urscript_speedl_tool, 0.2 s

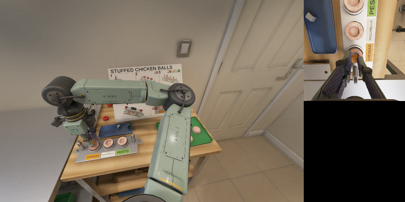R -259 411 268, 0 100 0, 14 0 -99, 14. Base. Camera 476, 0 60 80, 100 0 0

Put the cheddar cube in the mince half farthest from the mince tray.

speedl(in_tool([0.000, 0.000, 0.034, 0.00, 0.01, -0.07]), a=5)
rq_move(229)
set_base([0.000, 0.000, 0.00])
